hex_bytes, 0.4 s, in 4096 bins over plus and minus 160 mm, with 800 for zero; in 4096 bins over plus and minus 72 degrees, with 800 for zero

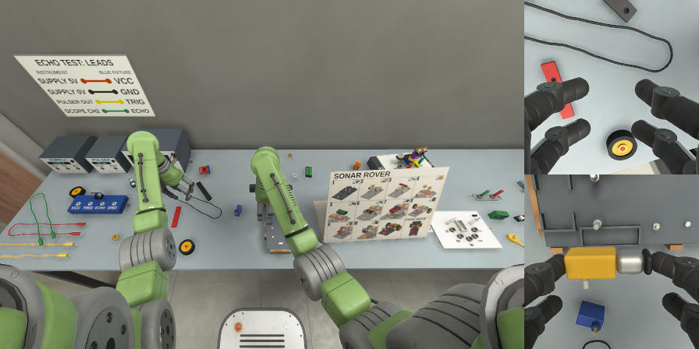R 11 688 388, 0 100 0, 0 0 -100, 59, tips 18 -39 146, 18 36 147, -18 50 147, -18 -50 147. L -302 664 429, 17 99 -2, 96 -17 -22, 34, tips 18 25 147, 18 -25 146, -18 -25 147, -18 25 146. Base. Head 0 52. Camera 1609, 0 79 62, 100 0 0

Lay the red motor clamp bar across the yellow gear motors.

809808801800800800A5C800800800800800800800800800800800800673594A598D78076E8B9F800800800800800800800800800800800800800800800800800
